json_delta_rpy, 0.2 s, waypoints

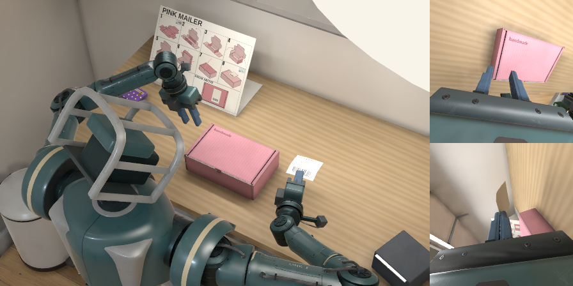R 480 -230 900, 95 28 -15, -16 1 -99, 0. L 504 131 916, 8 -26 -96, -1 -97 26, 34. Base. Camera -612 -713 2340, 56 38 -74, 52 -85 -5

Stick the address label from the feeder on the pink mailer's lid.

{"right": {"position": {"x": 0.4, "y": 56.5, "z": -1.0}, "rotation": {"roll": -0.4, "pitch": -0.1, "yaw": -1.1}}, "left": {"position": {"x": -0.3, "y": -0.1, "z": -0.1}}, "base": {"forward": 0.1, "left": 0.0, "turn_left": 0.0}}
